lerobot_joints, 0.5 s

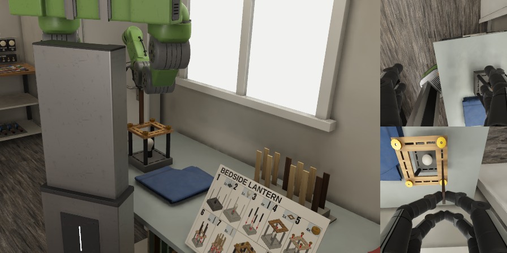R joints -37 46 28 44 108 145 96, 600 120 380, 22 -13 -97, 55 84 1, 0, tips 18 -6 146, 18 8 146, -18 5 145, -18 -4 145. L joints 30 -4 83 39 105 165 -147, 470 422 341, 0 -1 -100, 75 -66 0, 126, tips 18 74 147, 18 -74 147, -18 -74 147, -18 74 147. Torso joints 839. Base. Camera -1037 -604 826, 90 26 -34, 29 -95 4
{"right_j1.pos": -37.0, "right_j2.pos": 45.7, "right_j3.pos": 28.0, "right_j4.pos": 44.2, "right_j5.pos": 107.6, "right_j6.pos": 145.0, "right_j7.pos": 96.3, "right_grip.pos": 0, "right_thumb_x.pos": 18.3, "right_thumb_y.pos": -6.5, "right_thumb_z.pos": 145.8, "right_index_x.pos": 18.4, "right_index_y.pos": 7.8, "right_index_z.pos": 146.2, "right_middle_x.pos": -18.4, "right_middle_y.pos": 5.3, "right_middle_z.pos": 145.2, "right_ring_x.pos": -18.4, "right_ring_y.pos": -4.1, "right_ring_z.pos": 145.1, "left_j1.pos": 30.1, "left_j2.pos": -3.6, "left_j3.pos": 83.1, "left_j4.pos": 38.7, "left_j5.pos": 104.9, "left_j6.pos": 165.1, "left_j7.pos": -146.6, "left_grip.pos": 100, "left_thumb_x.pos": 18.4, "left_thumb_y.pos": 74.0, "left_thumb_z.pos": 146.6, "left_index_x.pos": 18.4, "left_index_y.pos": -74.1, "left_index_z.pos": 146.5, "left_middle_x.pos": -18.4, "left_middle_y.pos": -74.1, "left_middle_z.pos": 146.5, "left_ring_x.pos": -18.4, "left_ring_y.pos": 74.1, "left_ring_z.pos": 146.5, "t1.pos": 838.6, "forward.pos": 0.0, "left.pos": 0.0, "turn_left.pos": 0.0}

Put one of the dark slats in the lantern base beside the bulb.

{"right_j1.pos": -37.0, "right_j2.pos": 45.2, "right_j3.pos": 26.6, "right_j4.pos": 45.3, "right_j5.pos": 108.9, "right_j6.pos": 143.4, "right_j7.pos": 97.7, "right_grip.pos": 0, "right_thumb_x.pos": 18.3, "right_thumb_y.pos": 17.7, "right_thumb_z.pos": 130.5, "right_index_x.pos": 18.4, "right_index_y.pos": -28.3, "right_index_z.pos": 121.3, "right_middle_x.pos": -18.4, "right_middle_y.pos": -27.9, "right_middle_z.pos": 122.1, "right_ring_x.pos": -18.4, "right_ring_y.pos": 28.1, "right_ring_z.pos": 121.8, "left_j1.pos": 30.1, "left_j2.pos": -3.6, "left_j3.pos": 83.1, "left_j4.pos": 38.7, "left_j5.pos": 104.9, "left_j6.pos": 165.1, "left_j7.pos": -146.6, "left_grip.pos": 100, "left_thumb_x.pos": 18.4, "left_thumb_y.pos": 74.0, "left_thumb_z.pos": 146.6, "left_index_x.pos": 18.4, "left_index_y.pos": -74.1, "left_index_z.pos": 146.5, "left_middle_x.pos": -18.4, "left_middle_y.pos": -74.1, "left_middle_z.pos": 146.5, "left_ring_x.pos": -18.4, "left_ring_y.pos": 74.1, "left_ring_z.pos": 146.5, "t1.pos": 838.7, "forward.pos": 0.0, "left.pos": 0.0, "turn_left.pos": 0.0}
